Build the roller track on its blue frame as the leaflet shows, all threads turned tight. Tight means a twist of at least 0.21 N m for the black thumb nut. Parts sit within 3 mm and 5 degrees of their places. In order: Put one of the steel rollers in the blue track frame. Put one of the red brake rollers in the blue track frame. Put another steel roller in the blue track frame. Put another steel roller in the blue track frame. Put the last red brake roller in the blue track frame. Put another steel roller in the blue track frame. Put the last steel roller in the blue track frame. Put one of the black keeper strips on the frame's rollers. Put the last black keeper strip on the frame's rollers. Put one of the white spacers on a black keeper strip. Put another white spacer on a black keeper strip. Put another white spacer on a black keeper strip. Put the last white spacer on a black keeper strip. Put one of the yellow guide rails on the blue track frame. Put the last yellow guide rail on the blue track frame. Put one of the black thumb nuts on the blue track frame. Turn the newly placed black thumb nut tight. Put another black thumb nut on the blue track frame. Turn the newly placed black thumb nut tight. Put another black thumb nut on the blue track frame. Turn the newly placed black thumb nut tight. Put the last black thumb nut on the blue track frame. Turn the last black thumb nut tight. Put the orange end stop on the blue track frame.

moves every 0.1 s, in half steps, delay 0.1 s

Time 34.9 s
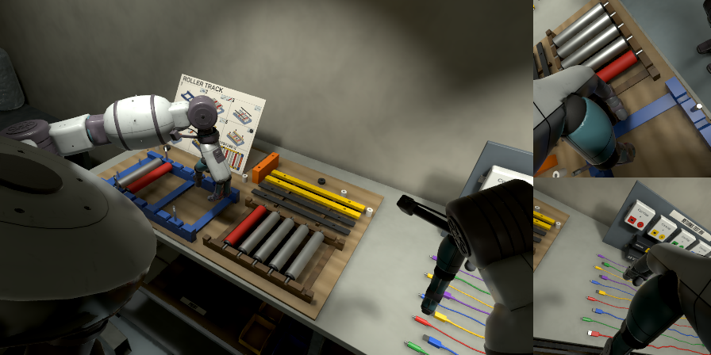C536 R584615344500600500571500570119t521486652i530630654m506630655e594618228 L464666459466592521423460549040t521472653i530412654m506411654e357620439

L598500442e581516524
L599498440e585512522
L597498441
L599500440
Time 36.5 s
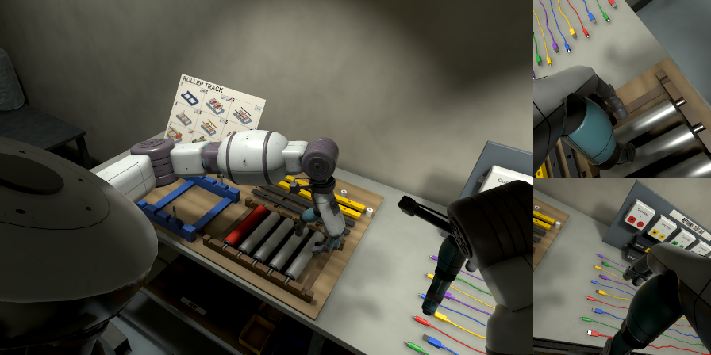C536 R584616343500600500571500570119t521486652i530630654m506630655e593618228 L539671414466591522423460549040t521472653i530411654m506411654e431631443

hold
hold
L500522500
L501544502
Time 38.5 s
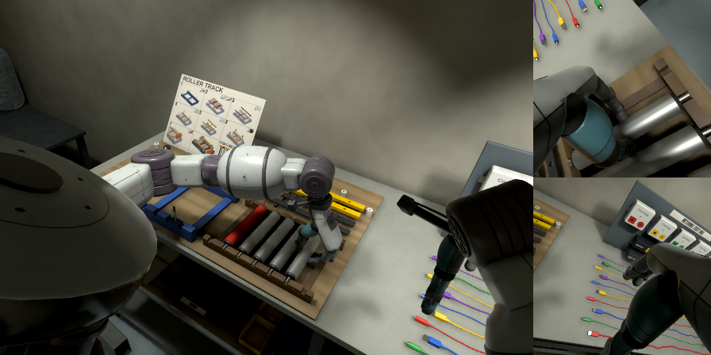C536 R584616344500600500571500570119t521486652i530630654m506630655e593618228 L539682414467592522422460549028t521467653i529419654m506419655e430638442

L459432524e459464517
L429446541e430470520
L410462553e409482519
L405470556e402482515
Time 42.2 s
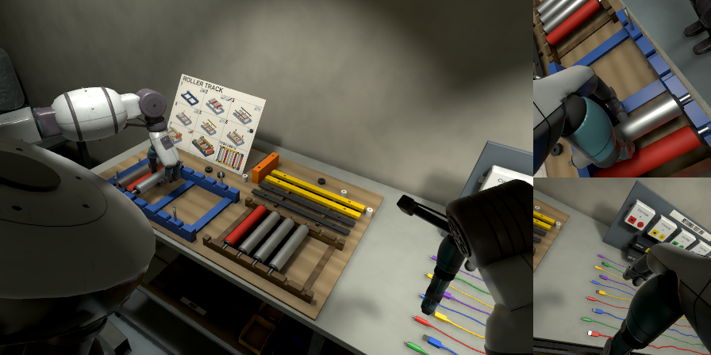C536 R584615344500600500571500570119t521486652i530630654m506630655e593617228 L418673487467592522422460549028t521467653i530419654m506419655e330610424

L504528500499500503500
L504534500
L503528501t500483495i500511497m500508497
L500518500t500494499i500504499m500503499
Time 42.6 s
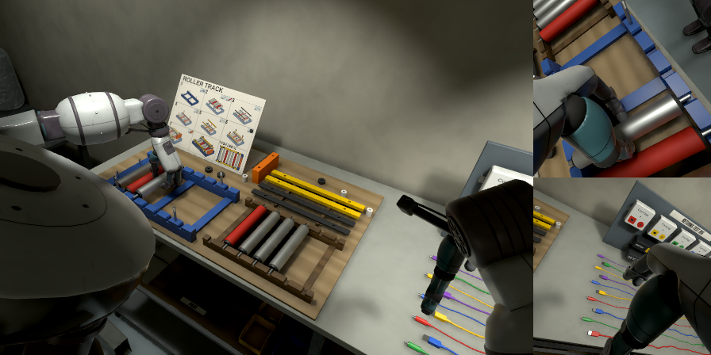C536 R584615344500600500571500570119t521486652i530630654m506630655e593617228 L419678486466592521423460549028t521467653i530419654m506419655e331611425

L499510498t500501500i500499500m500499500
L501504497
Li500499500m500499500
L502498499t501500500i500499500m500499500
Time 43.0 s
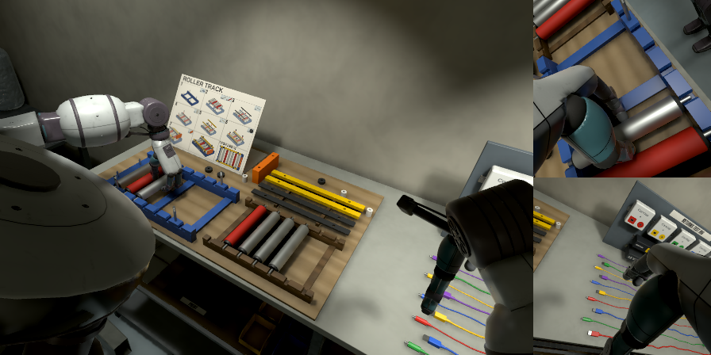C536 R584615344500600500571500570119t521486652i530630654m506630655e593617228 L419680486466592521423460549031t521469653i530418654m506417655e331612425

L503490501t500502500i500497500m500497500
L502464499t500505500i500494500m500494500
L507438496i500495500
L533432481t500502500m500497499
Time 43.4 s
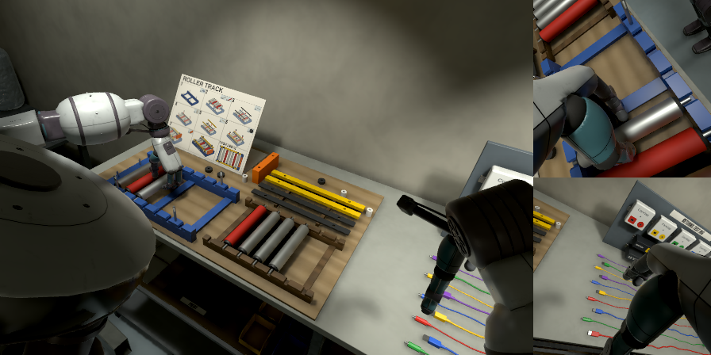C536 R584616344500600500571500570119t521486652i530630654m506630655e593618228 L419676486466592521423460549039t521472653i530413654m506413655e331611425

L564448463e526506520
L586472449e536510525
L595488444
L597498443
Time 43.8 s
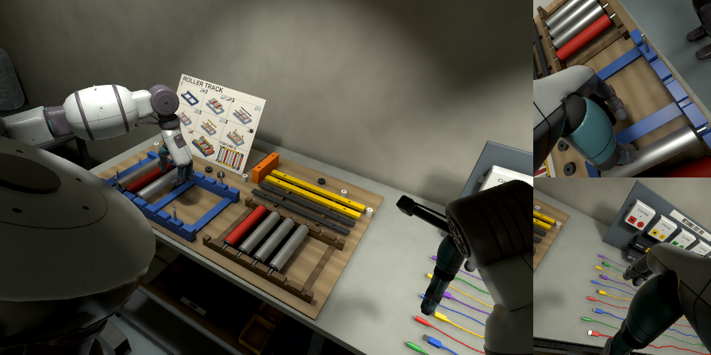C536 R584615344500600500571500570119t521486652i530630654m506630655e593618228 L432666478466591522423460549042t521473653i530412654m506411654e335612428

L597500443
L597500443
L597500441e559518530
L597500441
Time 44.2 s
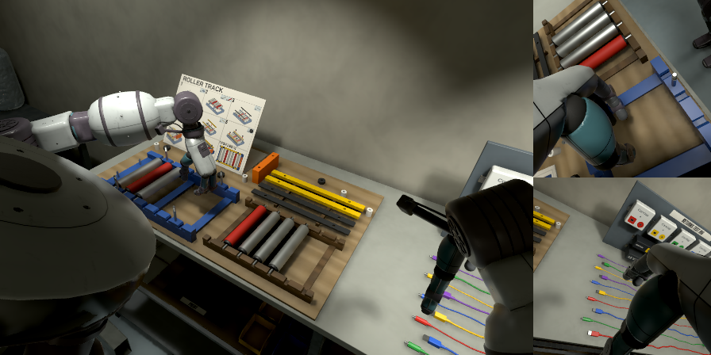C536 R584615344500600500571500570119t521486652i530630654m506630655e593618228 L452666466466591522423459549042t521473653i530412654m506411654e346617434

L598498442
L597500443
L597498443
L596498442e581516524
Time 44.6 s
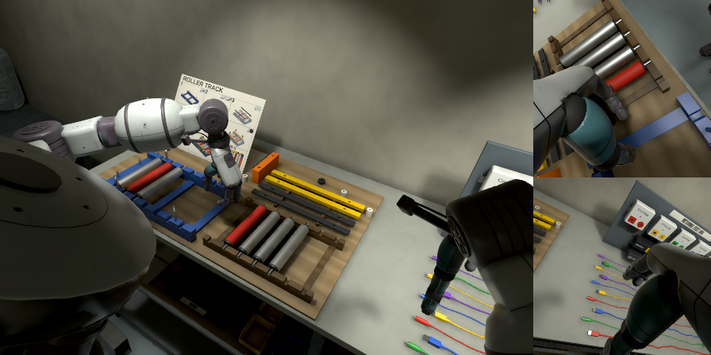C536 R584615344500600500571500570119t521486652i530630654m506630655e593618228 L472666455466591522423459549042t521473653i530412654m506411654e361621441

L596498442e585512522
L597498443e590512519
L598498442e592516515
L598500442e595514512
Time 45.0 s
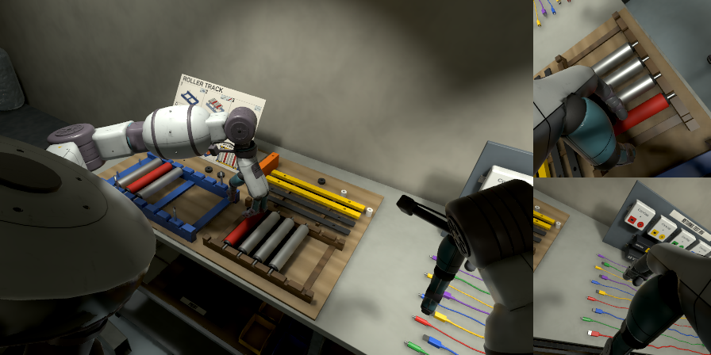C536 R584615344500600500571500570119t521486652i530630654m506630655e593618228 L492665443466591521423460549042t521473653i530411654m506411654e379624445

L596500442
L596498442
L597498443
L597504443501500497500e597506496
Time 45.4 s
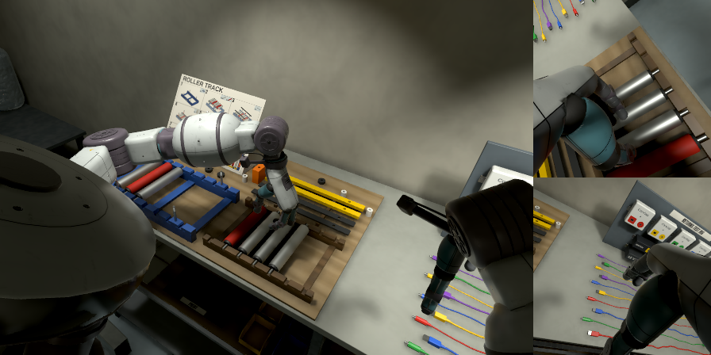C536 R584615344500600500571500570119t521486652i530630654m506630655e593618228 L512665430466591521423460549042t521473653i530411654m506411654e400627447

L591510446
L565530460
L535546477
L510538494
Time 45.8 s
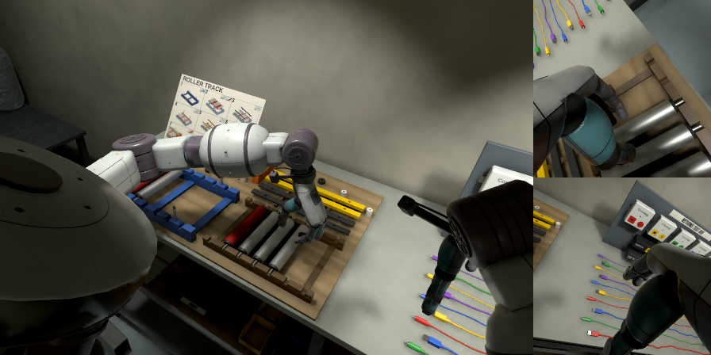C536 R584616343500600500571500570119t521486652i530630654m506630655e593618228 L528669421466592522423460549042t521473653i530411654m506411654e419629446

hold
L498500501
hold
hold
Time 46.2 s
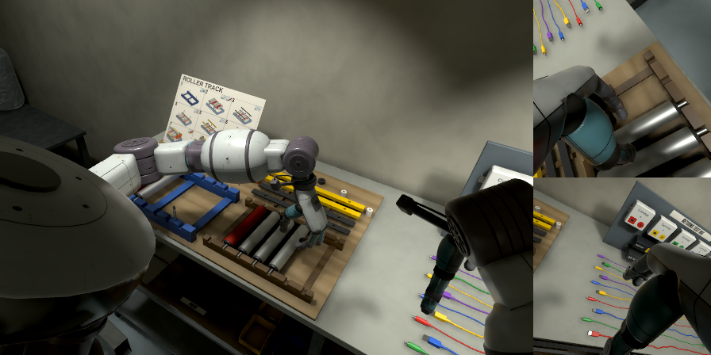C536 R584615344500600500571500570119t521486652i530630654m506630655e593618228 L528672420467592521422460549042t521473653i530411654m506411654e419632445

hold
L499522503
L499544503
L498556501
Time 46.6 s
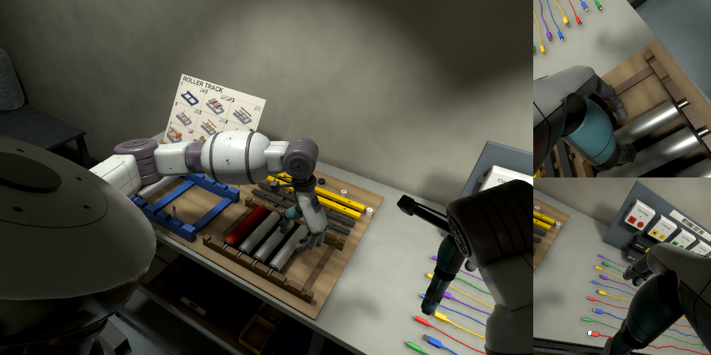C536 R584615343500600500571500570119t521486652i530630654m506630655e593618228 L528675421467592522422460549042t521473653i530411654m506411654e419632445

L500546500t501497500i500501500m500501500
L500532500t501494500i500504500m500504500
L500516500
L500506500t500496500i500504500m500504500
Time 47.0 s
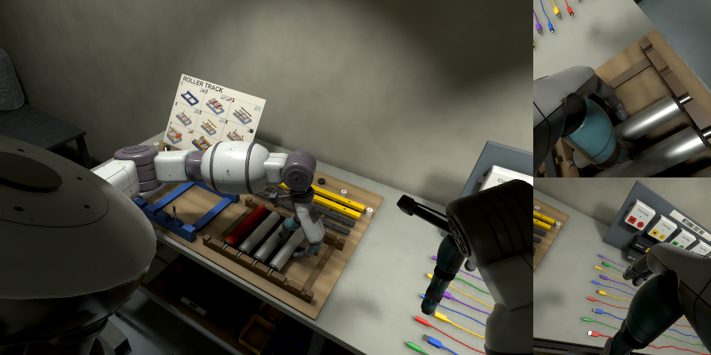C536 R584615344500600500571500570119t521486652i530630654m506630655e593618228 L528683421467592521422460549035t522469653i530414654m506414654e418637444

Lt500501500i500504500m500504500
Li500504500m500504500
Li500499500m500501500
Lt501490498i500504499m500501499
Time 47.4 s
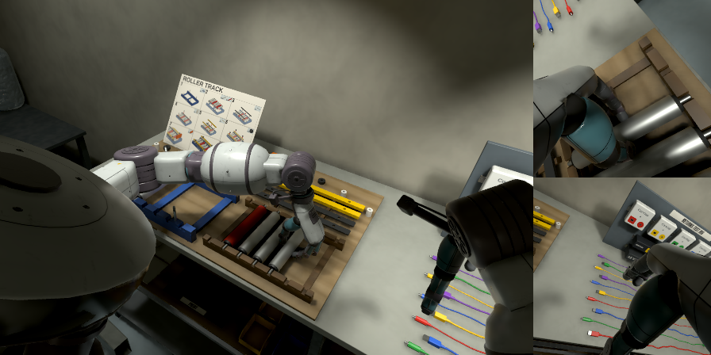C536 R584615344500600500571500570119t521486652i530630654m506630655e593618228 L528684421467592521422460549032t521470653i530418655m506418654e418637444

Lt501480495i500510497m500504498
Lt502475493i500515495m501507497
hold
L502494499i499515496m500508498
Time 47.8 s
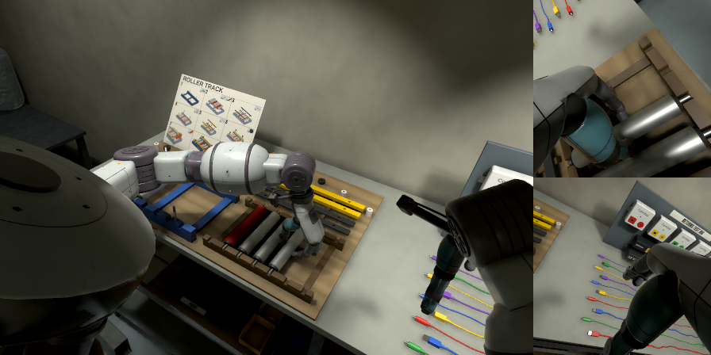C536 R584615344500600500571500570119t521486652i530630654m506630655e593618228 L528684421467592521422460549028t522466653i530419654m506418654e418637444

L500482500e502484503
L497454502
L490428506
L472412516
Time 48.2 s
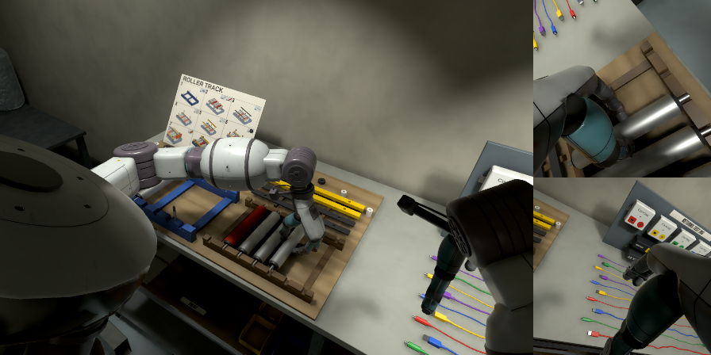C536 R584616344500600500571500570119t521486652i530630654m506630655e593618228 L528678421467592522422461549028t522466653i530418654m505418654e418635445

L450414529
L426434543
L410460553e413472509
L402478558e401480505
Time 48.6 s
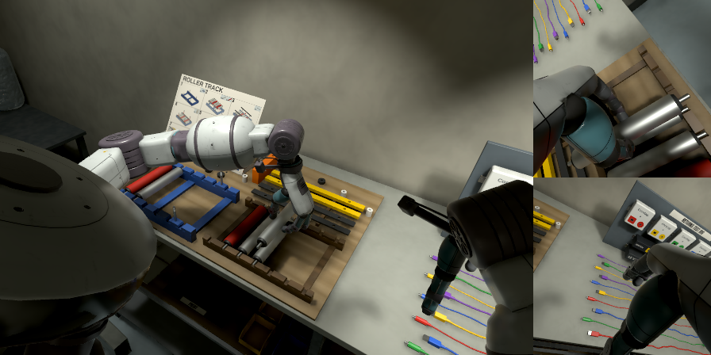C536 R584616343500600500571500570119t521486652i530630654m506630655e593618228 L517663428467592522422461549028t522466653i530418654m505418654e410628447

L402480558e401480500
L402482558e405480496
L402480558
L402482558
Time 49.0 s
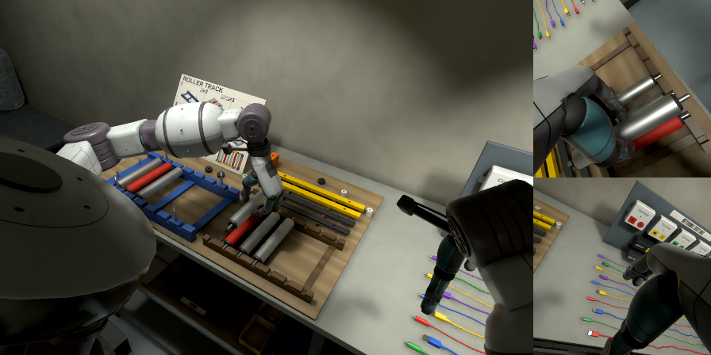C536 R584615344500600500571500570119t521486652i530630654m506630655e593618228 L496659440467592522422461549028t522466653i530418654m505418654e389624447

L402482558
L403482557
L403482557
L402482558e419472476
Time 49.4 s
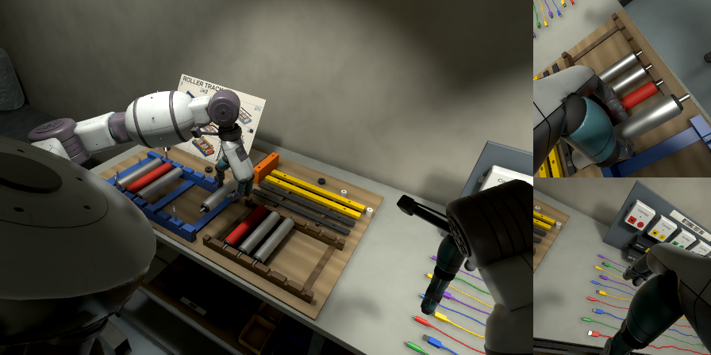C536 R584615344500600500571500570119t521486652i530630654m506630655e593618228 L476656452467592522422461549028t522466653i530418654m505418654e370621444

L402482558
L402480558
L403482557
L403484559
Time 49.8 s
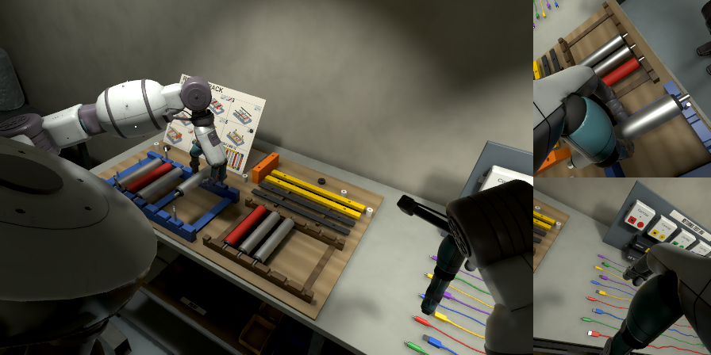C536 R584615344500600500571500570119t521486652i530630654m506630655e594618228 L456652464467592522422461549028t522466653i530418654m505418654e353616438

L404486558
L405504556
L414530551
L436566537
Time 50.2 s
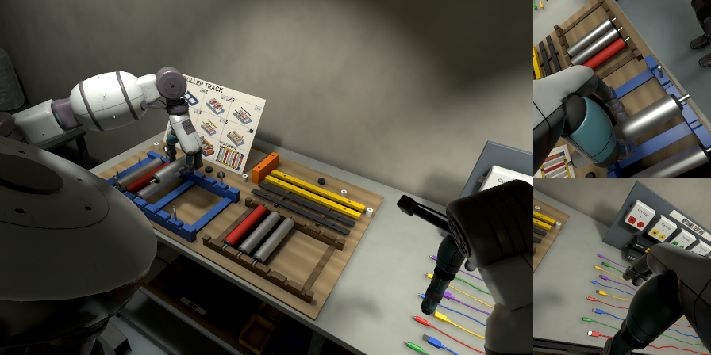C536 R584615344500600500571500570119t521486652i530630654m506630655e593618228 L437652475467592521422461549028t522466653i530418654m505418654e341612431

L462590522501500502500
L484594509
L497576502
L502542499
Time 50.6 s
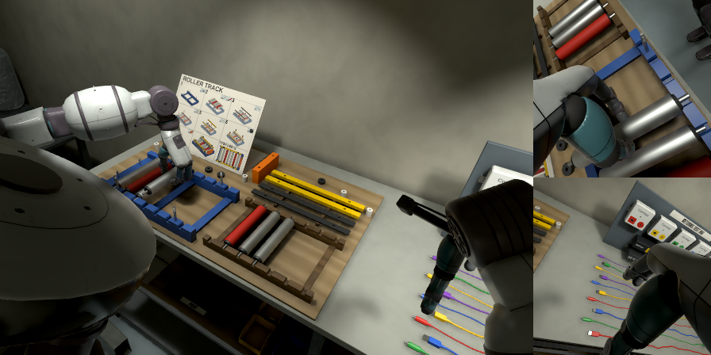C536 R584615344500600500571500570119t521486652i530630654m506630655e593618228 L429669480466592521423460549028t522466653i529418654m505418654e334612427

L501514497
hold
hold
hold
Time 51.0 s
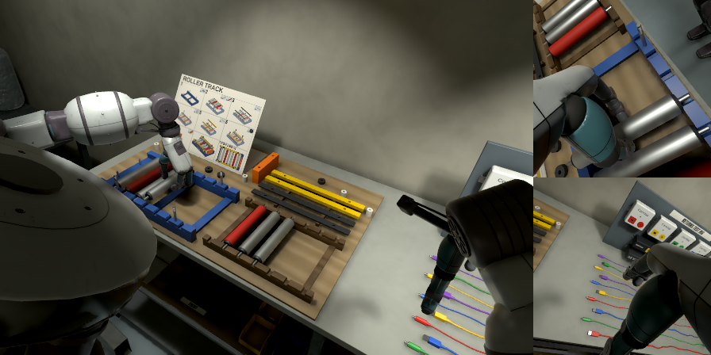C536 R584615344500600500571500570119t521486652i530630654m506630655e594618228 L429673480466592522423460549028t522466653i529418654m505418654e334613427

hold
L500514500
L500526500500502500500e501494502
L500532500t501478494m501508497e500496500
L500526500t500483496i500511497m501506498
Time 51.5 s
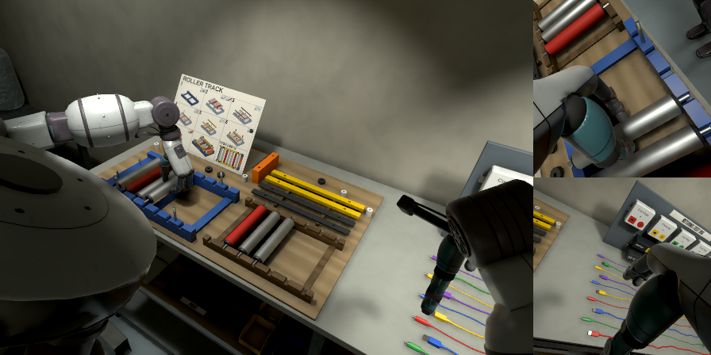C536 R584615344500600500571500570119t521486652i530630654m506630655e594618228 L429677480466592522423460549028t522466653i530418654m505418654e334613427

L501522497t500494499i500504499m500502499
L502512499t501500500i500499500m499500500
L502504499t500501500m500499500
Li500499500m500499500
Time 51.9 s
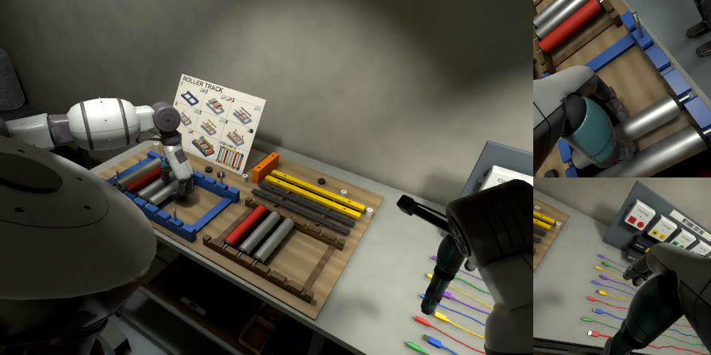C536 R584615344500600500571500570119t521486652i530630654m506630655e593618228 L430680480466592522423460550031t522468653i530417655m505417654e334613427

L502498499t500500499i500499500m500499500
L502490499t500502500i500497500m500497500
L502462499t500504500i500496500m500496500
L507436496498500497500m500496500
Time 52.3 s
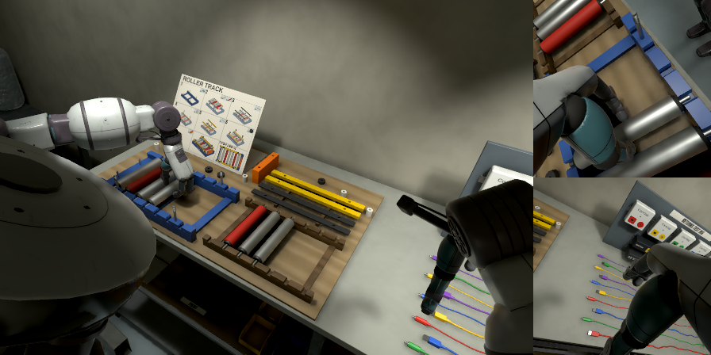C536 R584615344500600500571500570119t521486652i530630654m506630655e593618228 L430679479466592522423460550034t521470653i530415655m505415654e334613427

L533434481491500489500t500502500i500498500
L560450465486500480500i500499500
L582476454482498473500i500499500
L592492451480498470500
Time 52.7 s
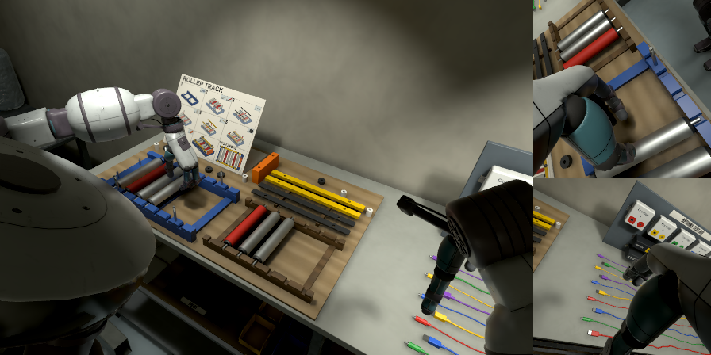C536 R584615343500600500571500570119t521486652i530630654m506630655e593618228 L438667474475596516420471552040t521472653i530412655m505412655e335612428

L595504449479500468500
L594504447481500467500
L593506445481500467500
L593504445481500467500
